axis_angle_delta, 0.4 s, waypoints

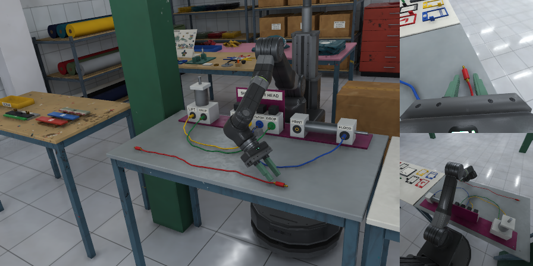R 752 170 37, 19 73 -66, 97 -25 0, 32. Base. Camera 1736 579 684, -75 -53 -40, -54 83 -11

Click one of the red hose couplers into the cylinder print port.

position: 0.4 1.6 -1.9; rotation: 0.41 -0.14 -0.90 2.2
